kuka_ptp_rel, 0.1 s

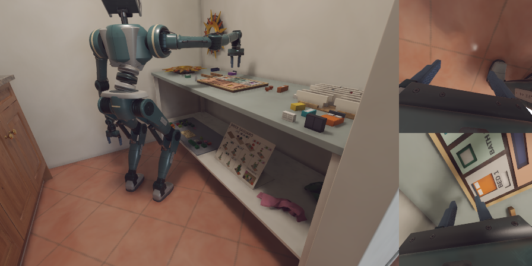R joints 82 68 -71 56 -99 98 -47, 470 -594 901, 0 0 -100, -55 83 0, 42. L joints 10 27 -111 29 -140 1 -111, 95 375 294, -1 1 -100, 0 -100 -1, 110. Torso joints 309. Base. Camera -1077 -839 1084, 85 30 -43, 32 -95 -3

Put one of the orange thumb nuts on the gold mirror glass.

R: PTP_REL {A1 0.07, A2 -0.06, A3 -0.02, A4 0.12, A5 -0.08, A6 0.09, A7 0.17}
L: PTP_REL {A1 0.25, A2 -0.37, A3 -1.39, A4 -0.57, A5 0.74, A6 -0.50, A7 0.53}
SET_base({forward -4.3, left -9.5, turn_left -1.59})
